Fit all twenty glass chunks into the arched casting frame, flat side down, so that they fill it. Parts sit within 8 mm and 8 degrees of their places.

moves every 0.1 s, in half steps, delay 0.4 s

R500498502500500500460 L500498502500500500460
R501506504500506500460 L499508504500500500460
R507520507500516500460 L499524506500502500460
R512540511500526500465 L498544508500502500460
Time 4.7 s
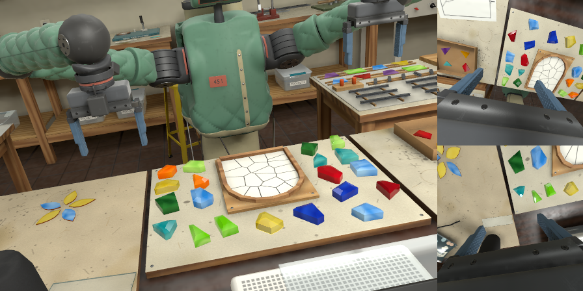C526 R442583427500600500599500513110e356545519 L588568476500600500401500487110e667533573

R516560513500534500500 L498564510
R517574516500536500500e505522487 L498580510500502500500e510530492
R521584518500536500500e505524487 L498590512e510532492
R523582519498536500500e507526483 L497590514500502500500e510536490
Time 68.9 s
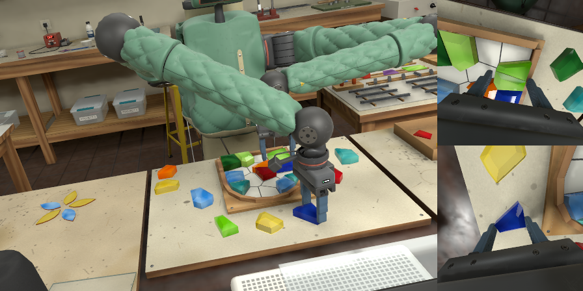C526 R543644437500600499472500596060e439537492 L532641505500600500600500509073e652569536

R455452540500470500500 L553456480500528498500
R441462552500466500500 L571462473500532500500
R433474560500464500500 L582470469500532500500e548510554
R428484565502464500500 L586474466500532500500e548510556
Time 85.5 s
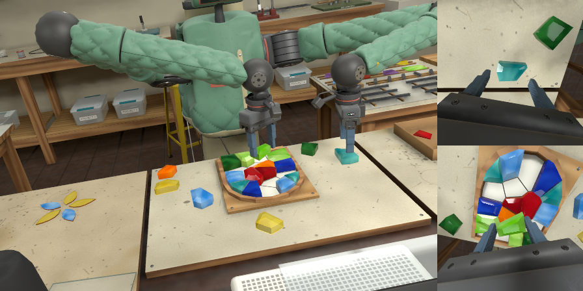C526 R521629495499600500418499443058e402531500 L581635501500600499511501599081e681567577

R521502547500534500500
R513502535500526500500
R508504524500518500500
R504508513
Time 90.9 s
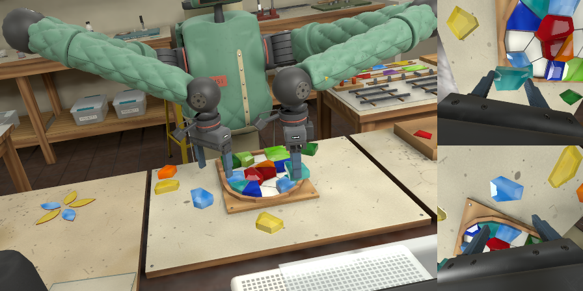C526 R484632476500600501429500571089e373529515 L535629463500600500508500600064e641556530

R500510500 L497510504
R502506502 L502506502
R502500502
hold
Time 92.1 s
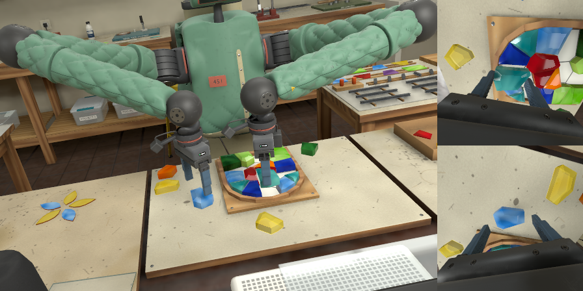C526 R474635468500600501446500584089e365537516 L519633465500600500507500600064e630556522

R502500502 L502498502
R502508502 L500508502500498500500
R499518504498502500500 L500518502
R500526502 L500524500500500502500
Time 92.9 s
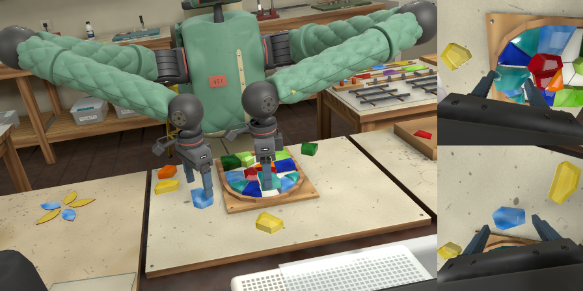C526 R475639468501600500447500585089e366538515 L520636465500600500507500600064e631558522

R500504502500500500460 L502504502500500500510
R502500502500500502460 L502500500
R502500502500500502460
R502498502500500500460 L502500502
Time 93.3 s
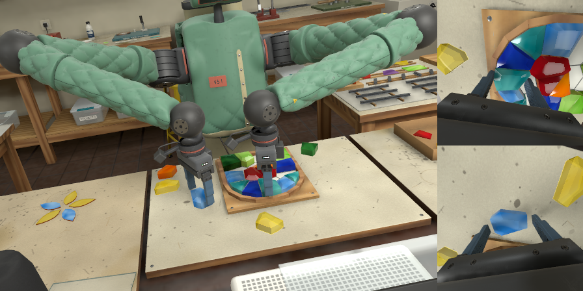C526 R475643468500600500447500585089e366540513 L520641465500600500507500600064e631560521

R502498502500500500490
R502498502500500500490
R502498502500500500490
hold
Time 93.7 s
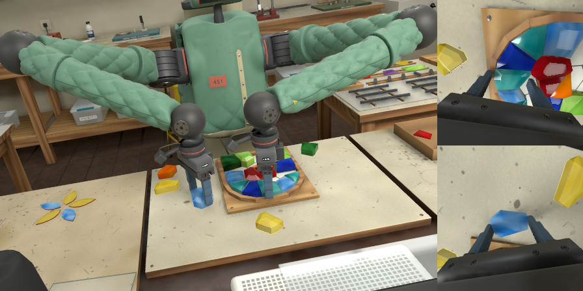C526 R475644468500600500447500585072e366541513 L520641465500600500507500600074e631560521

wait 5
L500496502
hold
hold
hold
R502476500e511492496 L502476502
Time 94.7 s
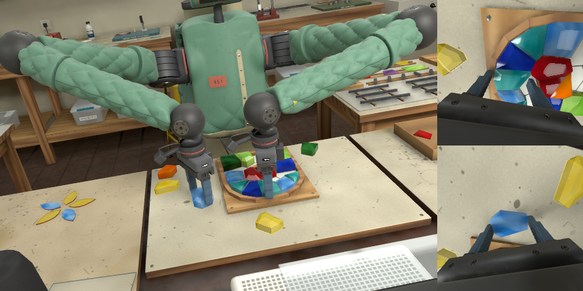C526 R475644468500600500447500585072e366541513 L520642465500600500507500600074e631561521

R502454502500498502500 L503454505
R506444509500488502500 L509450516500504500500
R511446514500478500500 L520460533500508500491
R518454520500470500500 L533476549500512500500
R524462525500466500500 L542486563500516500500e546498534
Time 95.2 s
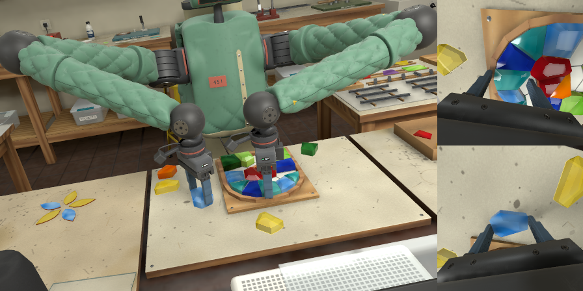C526 R475643468500600500447500585072e366540514 L520640465500600500507500600074e631560521

R527476530500464500500 L549490573500516500500
R528486532500462500500 L553490580500516500500
R530494534500462500500 L555494584500516500500
R530494534500464500500e526502483 L555496584500516500500e559508552
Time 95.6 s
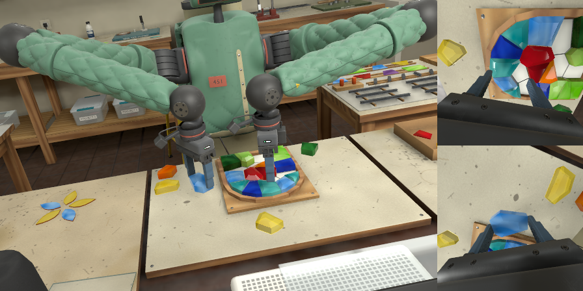C526 R477632470500600500435500576072e366536516 L523632471500600500512500599073e636557526

R530496534500464500500e526500483 L555496582502514500500e554506556
R528496534500462500500 L555498584502514498500
R528496532500464500500 L553502582500516498500
R528498532500464500500 L552504580500516500500
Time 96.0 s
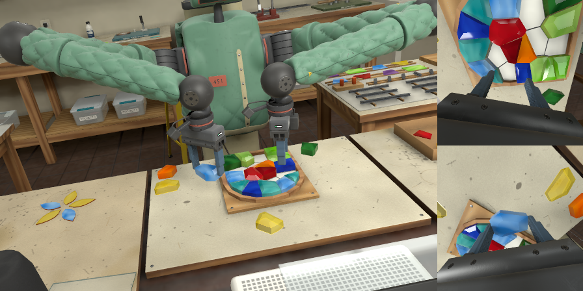C526 R482629477500600500417500556072e368536514 L534631487500600499524501597065e649556537

R528500534500464500500 L547506572502514500500
R526498534500464500500 L541506563502514500500e537516550
R526498534500464500500 L530506547500510498500
R526500534500462500500e528506481 L518508532500508498500
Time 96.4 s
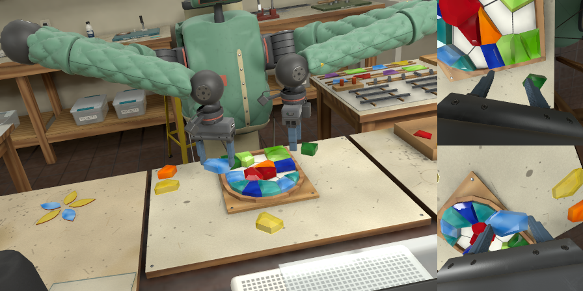C526 R489629483500600500405500531072e372535512 L546631505500600499535500594065e662558550

R523502529500464498500e525504485 L505510515
R520502524500468498500e522510484 L501512504
R513502519500474500500e517512485
R507502514500482500500 L498500502
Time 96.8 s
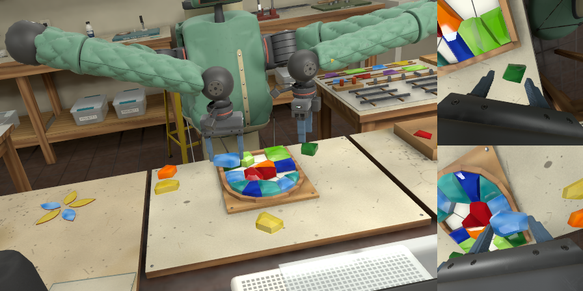C526 R495630491499600500400499504072e376536509 L555633518500600500544500590065e672561562

R502506509
R499510504
R498506502500500500500
hold
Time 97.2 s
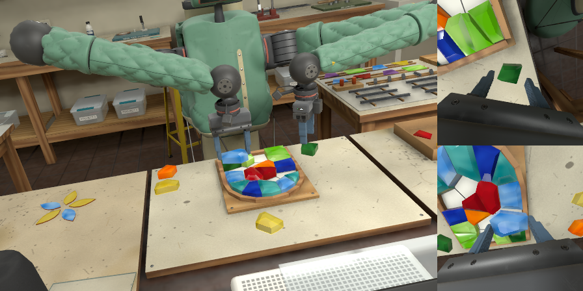C526 R500631496500600500402500480072e380536507 L556635520500600500546500589065e673562563

hold
hold
hold
hold
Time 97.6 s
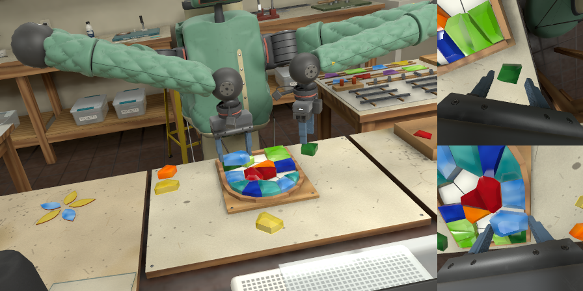C526 R500633496500600500403500476072e381537506 L556635520500600500546500589065e673562563

R494498501 L496498501
hold
L496496501
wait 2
R500506502500498500500 L498508502
R500516502 L498520502500500502500
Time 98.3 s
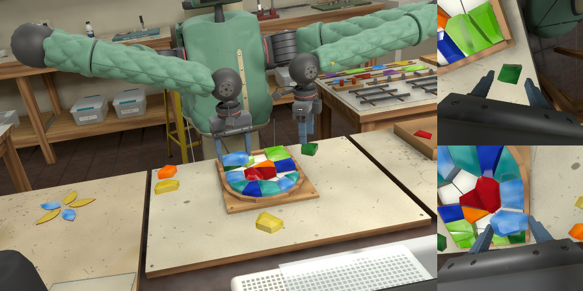C526 R500633496500600500403500476072e380537506 L556636520500600500546500589065e672562563

R498522500 L500528502
R498524500 L500526502
R498520502 L498520502
R497516504 L498514502
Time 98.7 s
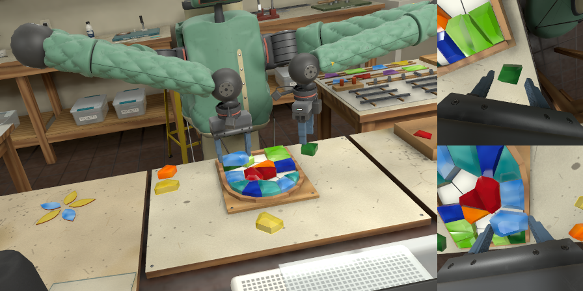C526 R500634496500600500403500475072e381538506 L556636520500600500546500589065e672562563

R497510504 L498508502
R498506502500500498510 L498504502500500500460
L498500502500500500460
R498498502 L498500502500500500460
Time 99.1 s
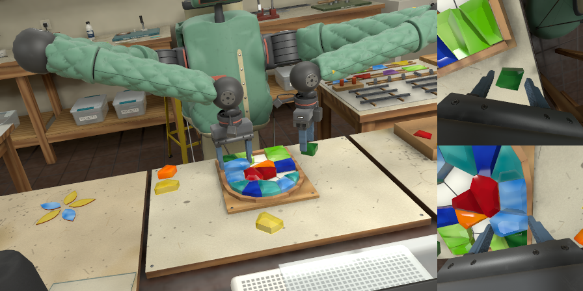C526 R500639496499600500403499475072e382541504 L556642520499600500546500589065e673566562

L498500502500500500490
R500498502 L498500502500500500490
L498500502500500500490
hold
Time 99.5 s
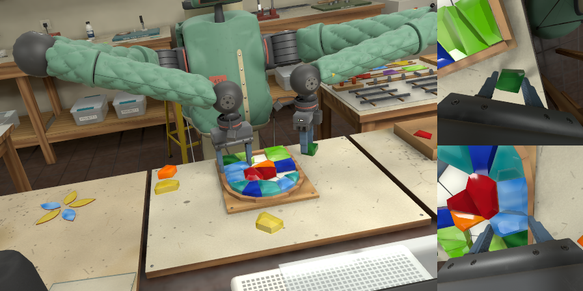C526 R500642496500600500403500475073e381542503 L556644520499600500546500589049e673567562

R498498502
hold
hold
R498476502e503488505 L500476502500500498500e496486497
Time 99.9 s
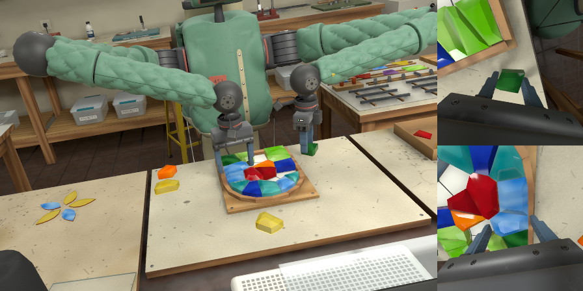C526 R500642496500600500403500475082e382542503 L556644520499600500546500589048e673567562

R496454501 L498454502500498498500e492476498
R480450500498506500500 L484444501498490498500e488468489
R460464498500514500497 L468450498498482500500
R434476491500520500500 L447456492500476500500
R415486485500522500500 L431464488502472500500
R399492484500524500500e415518550 L419474488500468500500e433468428
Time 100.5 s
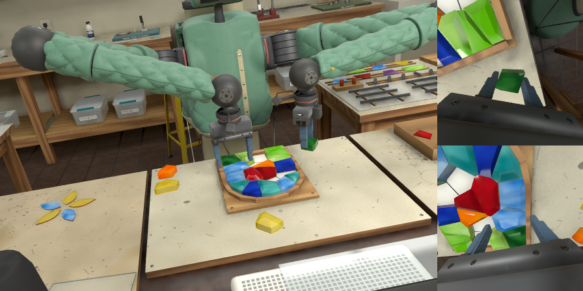C526 R499636496500600500403500476082e381539505 L556638520500600500544500590048e672564562

R393496485500524502500e413520556 L417486488500468500500e427472424
R391496487500524502500e413528560 L414494489500468500500e423478424
R393500485500524500500e414536563 L417498488500468500500e421486425
R403502487500524500500e428536557 L423500487500470500500e427490437
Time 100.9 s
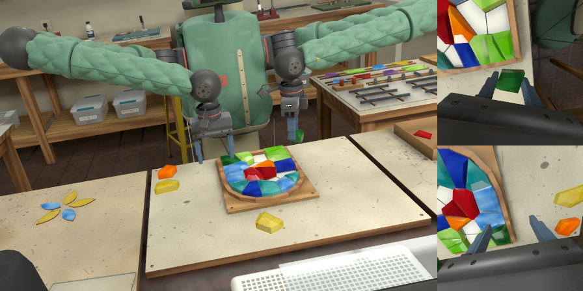C526 R484631494501600500400501490079e367539513 L544630518500600500526500596048e664557553

R419504488500522502500e446530546 L434504491500472502500e439494449
R442506493500518502500e466524530 L454506495498478502500
R464508497500512502500 L472506497498484500500
R484510499500506502500 L490508500500492500500
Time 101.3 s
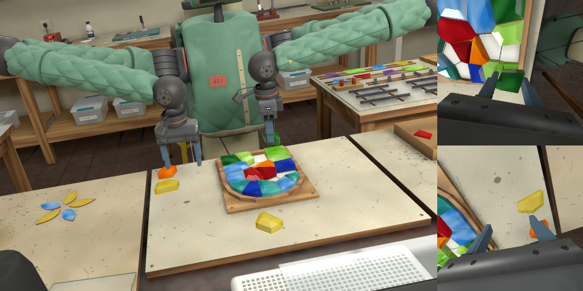C526 R461632490501600500400501509079e347544528 L525629515501600501502499600048e648550538

R496512501 L498510502
L502506500
R502500502
hold
